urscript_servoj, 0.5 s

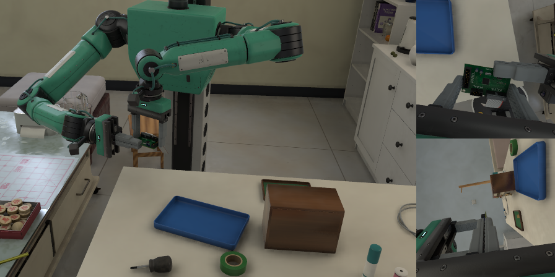R joints 50 28 -59 94 -55 27 -157, 634 65 158, 20 98 0, 0 0 -100, 1. L joints 108 27 -106 94 104 -80 48, 608 92 168, 1 -1 -100, -27 -96 0, 74. Torso joints 546. Camera 1651 480 717, -88 -19 -44, -23 97 5
servoj([0.8810, 0.4846, -1.0260, 1.6391, -0.9620, 0.4753, -2.7420]) # right
rq_move(253) # right
servoj([1.8789, 0.4681, -1.8560, 1.6403, 1.8232, -1.4018, 0.8430]) # left
rq_move(84) # left
set_torso([0.546])

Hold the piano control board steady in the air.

servoj([0.8759, 0.4834, -1.0216, 1.6403, -0.9611, 0.4730, -2.7480]) # right
rq_move(254) # right
servoj([1.8789, 0.4693, -1.8559, 1.6408, 1.8240, -1.4026, 0.8423]) # left
rq_move(49) # left
